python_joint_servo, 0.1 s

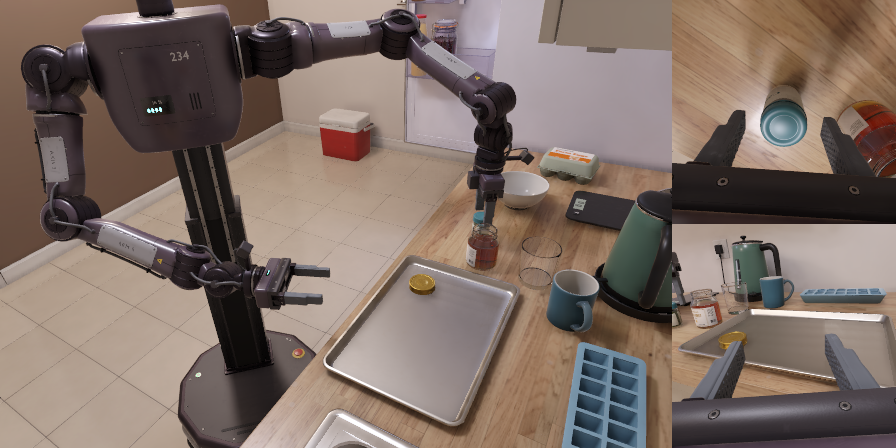R joints 23 10 -73 75 3 16 -154, 439 236 88, 38 93 0, 93 -38 1, 73. L joints 77 97 -104 71 -64 10 -37, 270 682 73, 0 0 -100, 97 -24 0, 69. Torso joints 887. Camera 1154 148 684, -83 15 -53, 22 97 -7
right.servo_j([0.408, 0.181, -1.270, 1.307, 0.052, 0.284, -2.691])
right.gripper.move(0.073)
left.servo_j([1.344, 1.694, -1.821, 1.246, -1.119, 0.171, -0.653])
left.gripper.move(0.069)
torso.move(0.887)

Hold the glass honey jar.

right.servo_j([0.387, 0.221, -1.301, 1.372, 0.048, 0.281, -2.704])
right.gripper.move(0.110)
left.servo_j([1.373, 1.760, -1.736, 1.328, -1.199, 0.094, -0.662])
left.gripper.move(0.075)
